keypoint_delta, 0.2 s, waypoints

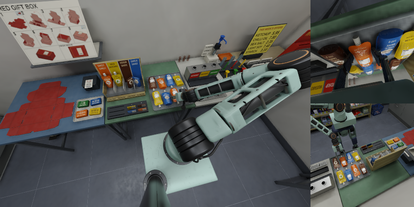R 179 725 486, -12 84 53, -97 1 -22, 68. Base. Camera 757, 0 87 50, 100 0 0

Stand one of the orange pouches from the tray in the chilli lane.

R500503498490500498510500502 B500500500
